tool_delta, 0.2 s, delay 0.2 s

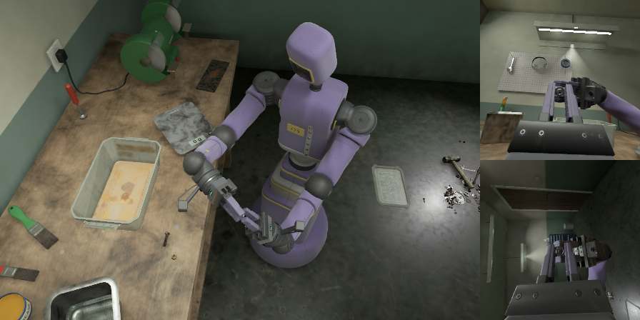R -2 743 413, 64 16 -75, -25 97 0, 15. L 20 750 410, -57 -82 1, 1 1 100, 15. Camera 924, 0 79 62, 100 0 0

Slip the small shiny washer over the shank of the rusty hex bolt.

R500500500500499500511 L500500500500500500485
